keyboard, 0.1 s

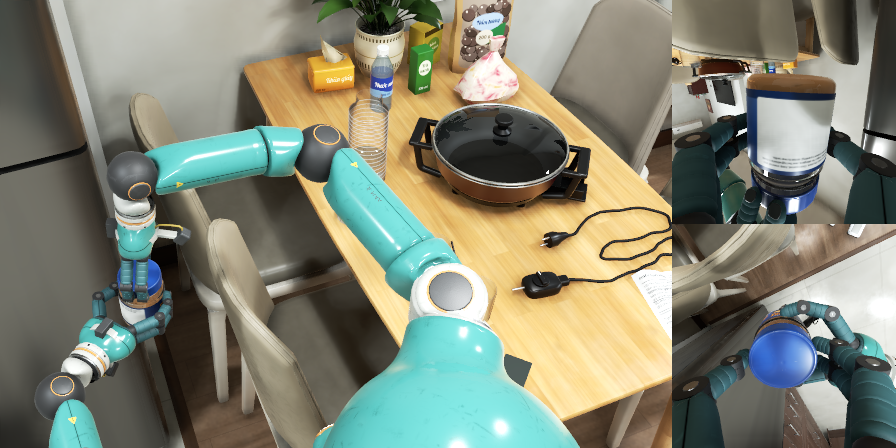R -328 925 860, -14 99 7, 1 8 -100, 64, tips 0 -43 145, 12 37 146, -12 39 147. L -333 977 866, 36 6 93, -92 -13 36, 69, tips 0 47 145, 12 -39 146, -12 -39 146. Camera 1955, 0 68 73, 100 0 0

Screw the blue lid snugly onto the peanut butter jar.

R> k1 e4 x15 L> x16
